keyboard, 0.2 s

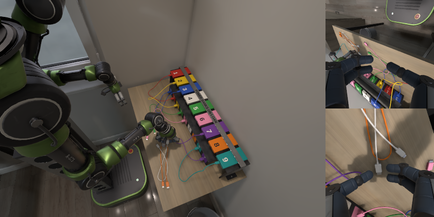R 34 876 377, 0 100 0, -98 0 20, 25, tips 0 -22 130, 12 21 130, -12 20 130. L -225 759 570, 40 82 -41, -28 54 80, 25, tips 0 22 129, 12 -21 131, -12 -21 131. Base. Camera 910, 1 82 58, 100 -1 0

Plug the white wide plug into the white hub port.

R> d2 f14 s1 q1 x1 L> x1
